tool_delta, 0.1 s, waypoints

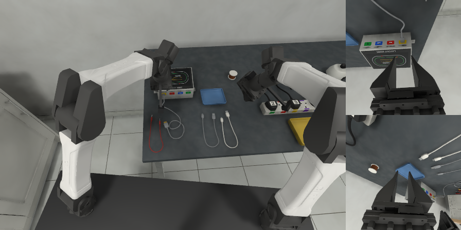R 328 575 466, -18 88 44, -74 18 -65, 24. L -46 559 500, -3 82 58, -100 3 -9, 36. Camera 693, 0 84 55, 100 0 0

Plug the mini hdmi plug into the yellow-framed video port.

R500501501500500500500 L505502491499504501500
